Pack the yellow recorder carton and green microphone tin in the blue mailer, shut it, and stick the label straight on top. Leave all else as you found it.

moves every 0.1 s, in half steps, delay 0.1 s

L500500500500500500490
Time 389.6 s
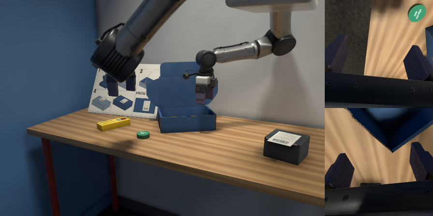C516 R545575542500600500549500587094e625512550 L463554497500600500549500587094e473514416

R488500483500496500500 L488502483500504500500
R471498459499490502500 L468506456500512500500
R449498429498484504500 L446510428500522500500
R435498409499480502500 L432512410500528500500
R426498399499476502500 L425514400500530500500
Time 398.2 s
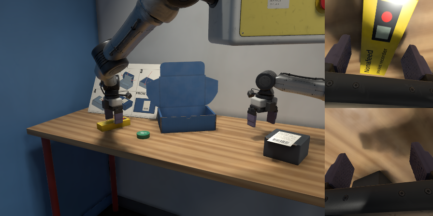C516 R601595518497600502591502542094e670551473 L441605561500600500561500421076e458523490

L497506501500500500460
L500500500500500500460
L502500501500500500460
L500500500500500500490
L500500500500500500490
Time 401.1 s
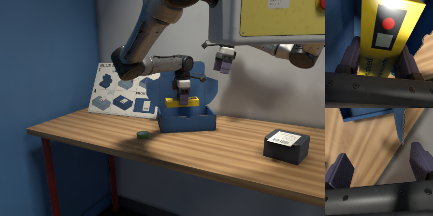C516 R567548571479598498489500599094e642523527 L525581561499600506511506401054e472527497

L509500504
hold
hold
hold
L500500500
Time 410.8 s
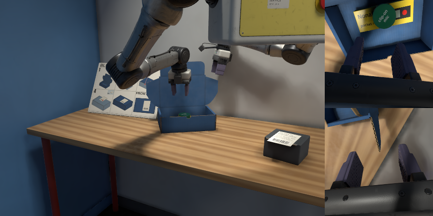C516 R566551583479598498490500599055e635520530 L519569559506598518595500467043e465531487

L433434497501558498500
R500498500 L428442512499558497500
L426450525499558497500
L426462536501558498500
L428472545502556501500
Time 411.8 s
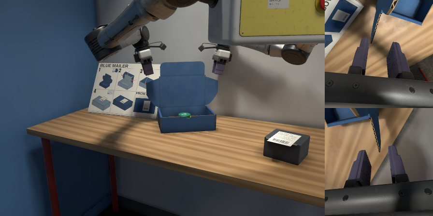C516 R565551583480598498490500600031e635520530 L482550573521598502515499401033e451509494

hold
L500502500
hold
R500504500 L502504501
R496520500 L504520500
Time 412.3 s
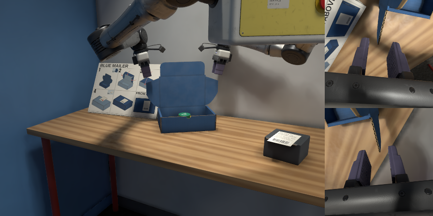C516 R566552583480598498490500600031e635520530 L482552574521598502510500401033e452509494

R491538500 L509538500
R490548498 L510548498
R492550498500500500468 L511550501500500500468
R491546500 L511548501
R491540500 L510540502
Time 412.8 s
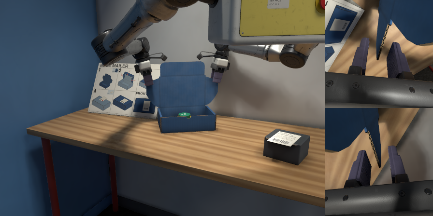C516 R563564583480598498490500600026e632523528 L484564574521598502510500400031e455514494

R496522500 L503522499
L500506500
R500500500
hold
hold
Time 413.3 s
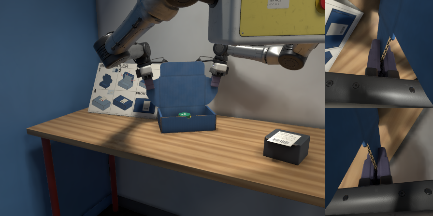C516 R562567582480598498490500600002e631524527 L485567574521598502510500400003e456516494

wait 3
L500498500
hold
hold
R499500497500510500500 L501498494500486500500
R498500495500520500500 L502498487500472500500
R494500493500530500500 L501500479500458500500
R491500491500540500500 L502500472500446500500
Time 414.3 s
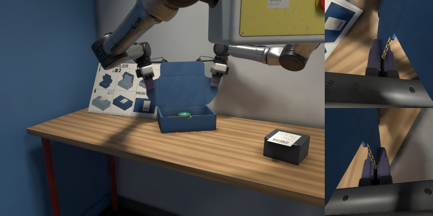C516 R562567582479598500500500600002e631525526 L485566572520598505524500403002e455516492

R488500492500544500500 L505500467500436500500e474512461
R484500492500546500500 L508500464500432500500e476512462
R483500494500548500500 L513500464500428500500
R480500495500546500500 L516500466498426499500
R477500498500544500500 L519500469498426499500
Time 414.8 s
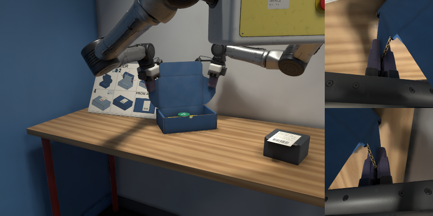C516 R559567580481598509542500591002e630530523 L487566563513598516577500436002e449520482

R474500499500544500500 L519500474500426500500
R472500498500544500500 L523500475500426500500
R473500496502544501500 L526500477500428500500
R477502493505542503500 L527502480504432500500
R477504492511538505500 L526506482510438502500
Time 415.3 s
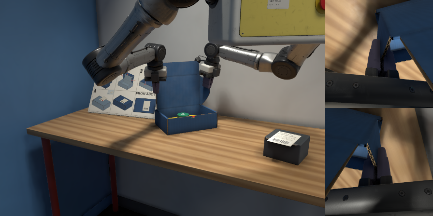C516 R552567579486598516575500566002e622532521 L493566556499598522600501501002e451527476

R482508487515534510500 L527508480516444503500
R486510482518532513500 L526510479521452503500
R492514479524526516500 L525514481526462506500
R497518479527520517500 L522518482530472507500
R504524478531512519500 L519522478532484511500
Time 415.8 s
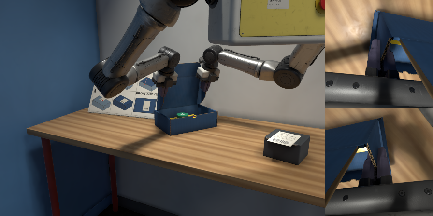C516 R549569574483592537592501540002e622540513 L499569550482591537589499546002e457536471

R508528475535506519500 L516526476535494514500
R510532474537502520500 L513530477536498517500
R509532476538500518500 L513532477536500517500e506518459
R509532480536500517500 L511532481534500516500e506516463
R508532484533500515500 L510530485531500515500
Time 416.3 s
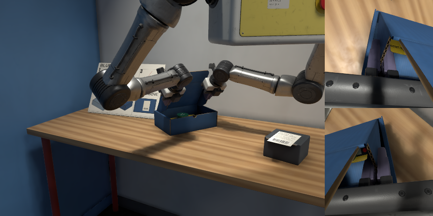C516 R551578568469568567593506537002e635553494 L503577544466567566586495550003e460544457

R506530487531500515500 L506530487529500514500
R505528489529500514500 L506528487527502513500
R502524490526500510500 L504524491522502510500
R501520494519500507500 L505520494516500508500
R499512497509498504500 L504510497507500503500
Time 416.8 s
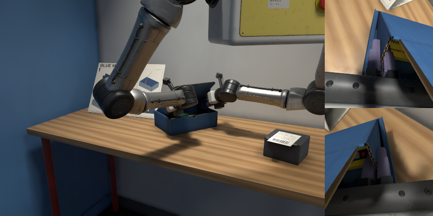C516 R553584565463546581592507538002e637558483 L504584542460546579587493549003e463548451

L503504499
hold
hold
R500502500501500498520
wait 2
R498502499500500500500
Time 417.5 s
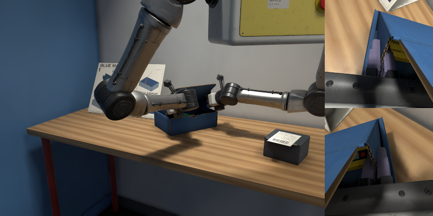C516 R553585565462544582592507539010e637558481 L504584541459544580587493549002e464549450

hold
hold
R508492488e514498498
R519480465e530502483
R525470448496494494540e548500483
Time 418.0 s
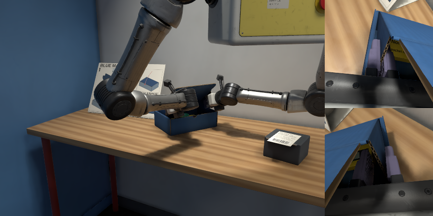C516 R553584564462544582592507539022e638558480 L504584541459544580587493549002e464548451

R526466441492486483540e560488504 L501502498500500500500
R524456449489476473540
R519448456484466464540
R511442463479458459540
R503438470479456457540 L500502500
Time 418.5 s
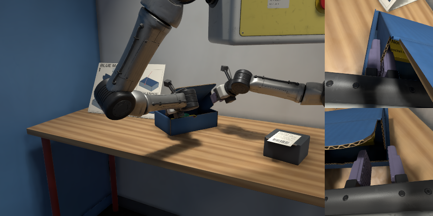C516 R559573550459558571584494554035e653554485 L504584541459544580587493548002e464548451

R490438480479456455540
R471442491479458455540
R455446501479458457532
R446450507477458456500
R442454515479458457500
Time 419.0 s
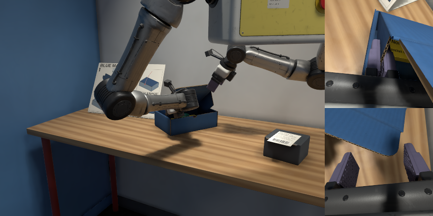C516 R553556545468587538546479586084e643536516 L504584541459544580587494549002e464548450

R440458518480458457500
R448474517482464463500
R461500517487474472500
R476522513492484483500
R489532508497494492500
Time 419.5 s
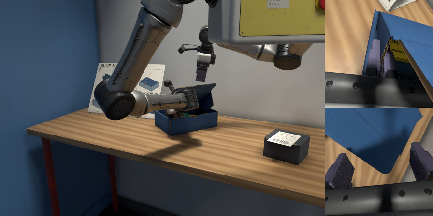C516 R540551550491598516509484598094e621523527 L504584541459544580587494548002e464548450

R497528505
R499514502
hold
hold
L501502498498502499520
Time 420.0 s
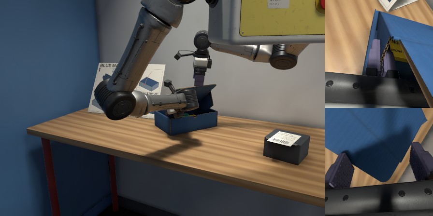C516 R539555551493599515507486599094e621524527 L504584541458543580587494549002e464548451

hold
hold
L501502498499500497500
L500500500
hold
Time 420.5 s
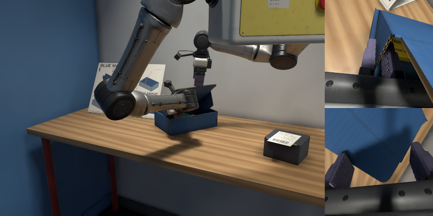C516 R539555551493599515507485599094e620524527 L504585541459544580587494548022e464548450

L501496498
L512486475
L519472451497502501478e488498479
L498468448488516506500e453472478
L462470464476530509500e417442483
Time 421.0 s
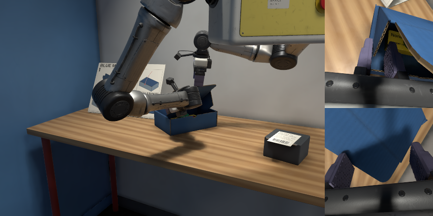C516 R539555551493599515508485599094e620524527 L506580533462547580590497544022e459546447

L427478496465542512500e394410500
L411484529462550515500e393390520
L419488559459554516500
L438492579457554515500
L477496595457552515500
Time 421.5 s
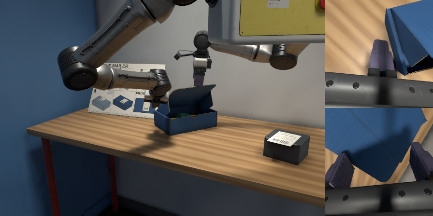C516 R538555551493599515507485599094e621524527 L487576542489571569598518497000e436521454

L511500603457552515500
L541508599457552515500
L556514591457552515500
L569520584457554515500
L574524577457554515500
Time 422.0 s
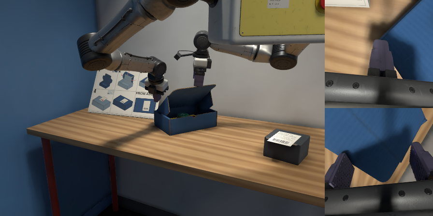C516 R538555551493599516508485599094e621524527 L495578566504591541583520448000e444516480

L573534566460550514500
L570540558463548513500
L558546541467542513500
L544550523473534511500
L526544497483522508500
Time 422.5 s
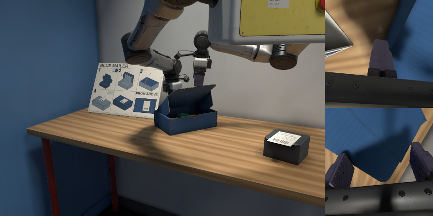C516 R539555551493599516508485599094e621524527 L514590582501600502548501412000e482515511

L517532479
L503518479
hold
hold
L501504498
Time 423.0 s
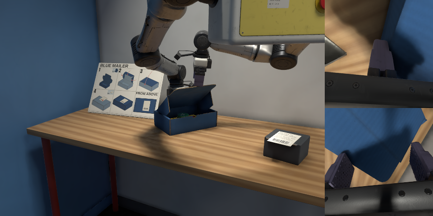C516 R539555551493599515508485599094e621524527 L516594579500600500544500410000e484517511

hold
R502502501502500501500
R504496502518500509500
R507490499538498518500
R510498494545498521500
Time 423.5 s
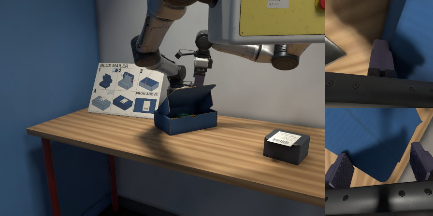C516 R539554551486595528508473596094e625525526 L516594579500600500545500410000e485517511

R512510488543500521500
R510522489540500519500 L501500498
R506530492534500516500
R504536497529502514500
R501540503527502513500e521522479
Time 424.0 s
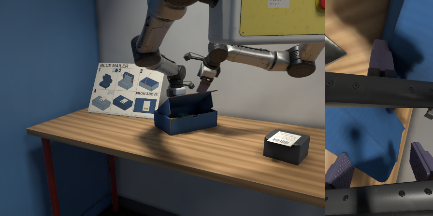C516 R542559546471578555514446583094e636533520 L516594580500600500545500411000e484517511

R498546510523502508500
R496548514517502506500
R493546519
R492540523
R488532525496500498500
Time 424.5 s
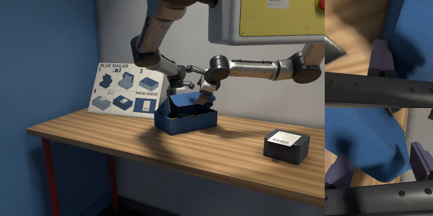C516 R540570550468570564518438577094e636537516 L516594579500600500545500411000e484517511

R487524527486500493500
R487520527476500486500
R489518528468500483500
R491518524463502480500
R492518521459502478500
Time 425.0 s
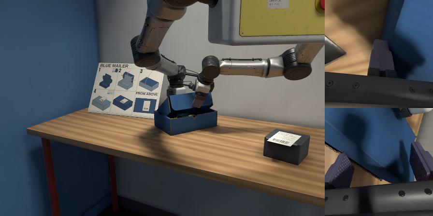C516 R537576556478587544511458590094e627532521 L516594579500600500545500411000e484517511

R491520514461500479500
R496524509464502483500
R500530500475502488500
R503534495487502494500
R505530489
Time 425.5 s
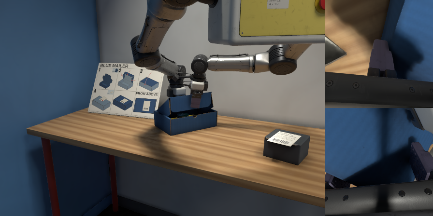C516 R536582558491598520506480598094e617529523 L516594579500600500545500411000e484518511

R506524487
R506520487
R507518486495500502500
R510516485492492498500
R513516486487482494500
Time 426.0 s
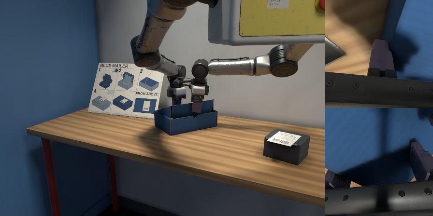C516 R537586556492598519503481598094e618531521 L516594579500600500544500410000e484518511

R515516487485474490500e502488510
R517518488483472490500
R517518492485474490500
R514518493488476492500
R512518494493482497500
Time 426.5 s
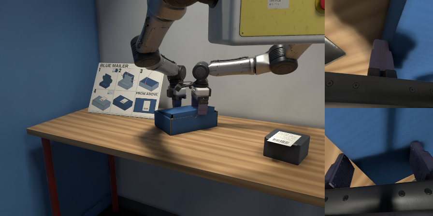C516 R541589554497600508480492598093e618528523 L516594579500600500544500410000e484518511

R508518497496488498500
R505518498496494498500
R503516499
R501512498
hold
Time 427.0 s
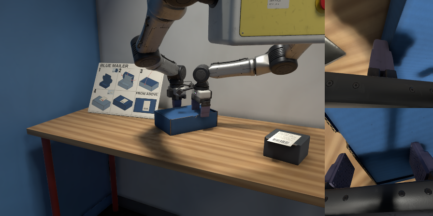C516 R542592553498600506472494596093e618529523 L516594579500600500544500410000e484518511

hold
R504478497496502498500 L494474508
R504444497496506498460 L489446515502502501540
R505428504496512498460 L484436492507512499540e434468489
R506434507496514498460 L480442457513522495540e399472465
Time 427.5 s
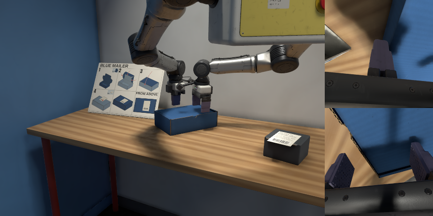C516 R543582554499600505476495597093e620526526 L515585580500600503541502409000e477513510

R504454500496512498500 L479452424516528494540
R501480498498506499460 L485464402519530493540
R502496501500502500460 L495474389520532494540
R500500500500500500460 L509484383520534494540
R501500498500500500460 L525490381520534492540
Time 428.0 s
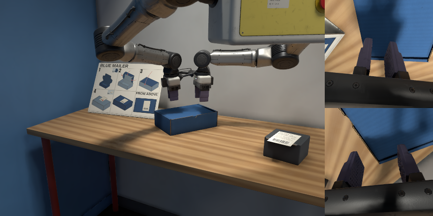C516 R543576554499600503482497598048e621524527 L512575554508598520514519403033e450510492

R502500501500500500460 L540494384520534492540
R502502501500500500461 L553496388520534494540
L566498394520534494540e486518465
L575500398521534492534e499526475
L579502403520532494500
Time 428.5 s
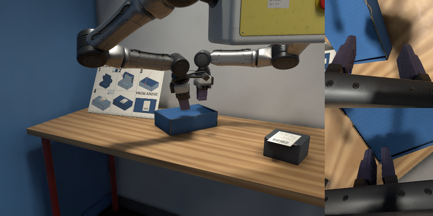C516 R544576554499600503482497598007e621524527 L525574527521592533488536408073e443513480

L585502405519532493500
L588500409519532493500
L587502411520532494500
L587502411520532494500
L588502409519530493500
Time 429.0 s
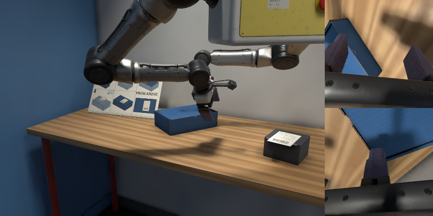C516 R544576554499600503482497598000e621524527 L549574501537583541464554424094e449526476

L588502409519530493500
L582500406518530495500e561556484
L579500403518530495500e562552481
L574500400518528495500e561552474
L569500397516526494500e559550468
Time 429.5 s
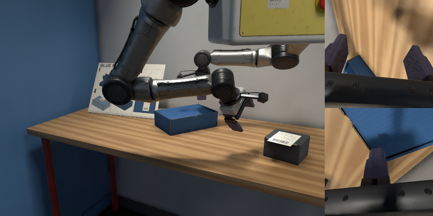C516 R544576554499600503482497598000e621524527 L574574473554572542447569450094e469545469

L557500408513522495500e553542468
L544500421511518496500e541532469
L527500444508512497500e528520478
L510500474503506499500e511508490
hold
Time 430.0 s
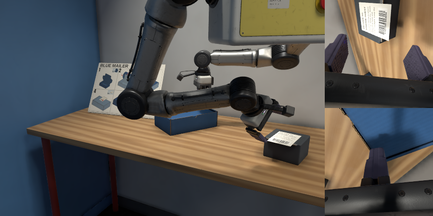C516 R544576554499600503482497598000e621524527 L584574455562567541444574464094e478553463

L499500502
hold
hold
hold
L498502499
hold
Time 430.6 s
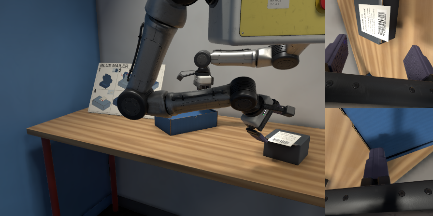C516 R544576554499600503482497598000e621524527 L584574455562567540443574464094e479553463

hold
hold
hold
B500500508
B500500524
B500500542
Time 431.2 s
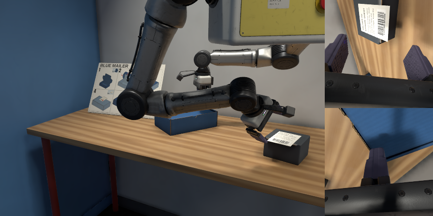C516 R542576553499600503480497598000e618524528 L584575455562567541444574463094e478553459

B500500555
B500500561
B500499559
B500499551
B499500537
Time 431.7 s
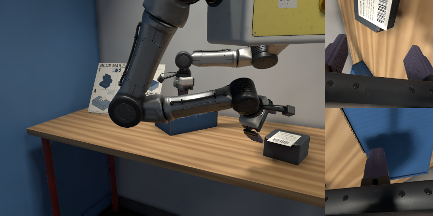C516 R517576544499600503460497592000e597524536 L579575457552567553453574452094e474553439

B500501520
hold
hold
hold
hold
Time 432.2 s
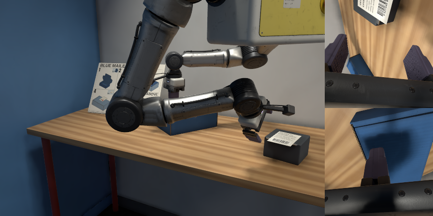C516 R511576542498600503455497589000e594524537 L578574457549567556455574450094e474553436

hold
hold
hold
hold
R518490526
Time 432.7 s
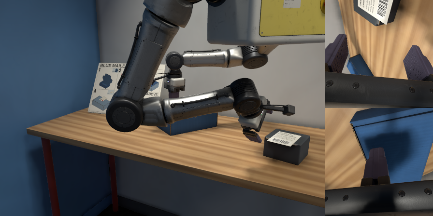C516 R511576541498600503455497589000e594524537 L578575457549567556455574450094e474553436

R541480555
R567478578
R583480586
R595484585
R599486580
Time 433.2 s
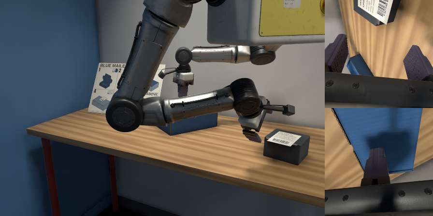C516 R525572557498600503456497589000e606521543 L578575457549567556455574450094e474553436

R602490579
R598490573
R583492559
R561494544
R533498524
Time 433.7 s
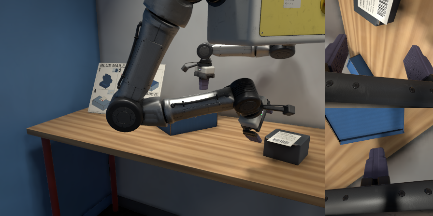C516 R552569578498600503455497589000e630515547 L578574457549567556455574450094e474553436

hold
hold
R498500499
L502502501501500498460
L508512497511500492460
